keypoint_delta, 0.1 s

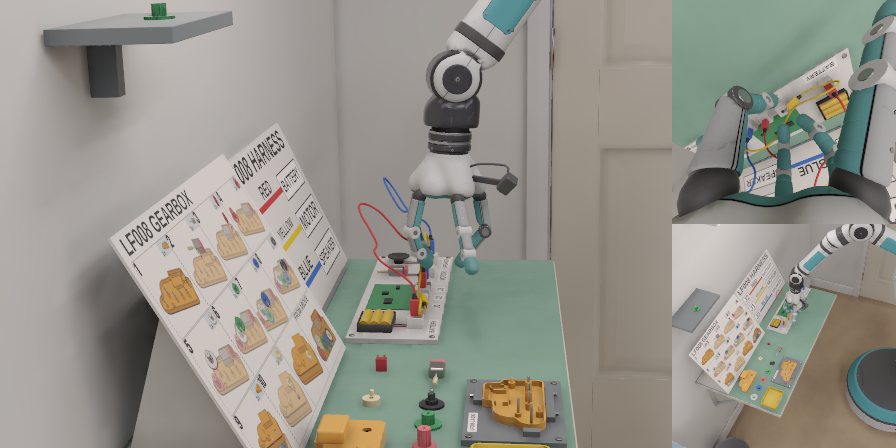R 135 433 1520, -8 100 -5, -99 -7 8, 34, tips 0 -25 147, 111 -36 131, 15 20 146, -14 20 146, -106 -35 135. Camera 521, -1 24 97, 100 4 0

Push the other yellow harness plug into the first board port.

R487498495513498510522505508t500500500i503499497m500500500r500500500l496499496
